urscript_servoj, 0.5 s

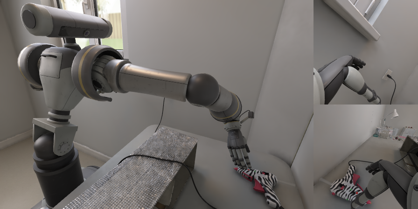R joints 53 90 -59 82 -117 96 10, 364 -703 94, 2 -55 -84, -100 1 -3, 81, tips 13 -9 104, 18 88 105, 3 89 105, -11 89 102, -24 87 86. L joints 51 64 -54 113 27 15 105, 592 118 198, 4 -99 -14, -97 0 -24, 81, tips 13 10 103, 18 -89 104, 3 -89 105, -11 -90 102, -24 -88 86. Torso joints 170. Camera -242 -615 516, 82 43 -38, 47 -88 1
servoj([0.9269, 1.5681, -1.0298, 1.4376, -2.0414, 1.6782, 0.1797]) # right
rq_move(0) # right
set_thumb([0.013, -0.009, 0.104]) # right
set_index([0.018, 0.088, 0.105]) # right
set_middle([0.003, 0.089, 0.105]) # right
set_ring([-0.011, 0.089, 0.102]) # right
set_little([-0.024, 0.087, 0.086]) # right
servoj([0.8937, 1.1144, -0.9443, 1.9804, 0.4744, 0.2602, 1.8346]) # left
rq_move(0) # left
set_thumb([0.013, 0.010, 0.103]) # left
set_index([0.018, -0.089, 0.104]) # left
set_middle([0.003, -0.089, 0.105]) # left
set_ring([-0.011, -0.090, 0.102]) # left
set_little([-0.024, -0.088, 0.086]) # left
set_torso([0.170])

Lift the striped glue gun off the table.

servoj([0.8851, 1.3417, -0.9264, 1.1211, -2.1420, 1.7335, 0.0659]) # right
rq_move(46) # right
set_thumb([0.013, 0.001, 0.105]) # right
set_index([0.018, 0.080, 0.106]) # right
set_middle([0.003, 0.082, 0.105]) # right
set_ring([-0.010, 0.081, 0.102]) # right
set_little([-0.024, 0.082, 0.089]) # right
servoj([0.8951, 1.1146, -0.9468, 1.9783, 0.4740, 0.2617, 1.8366]) # left
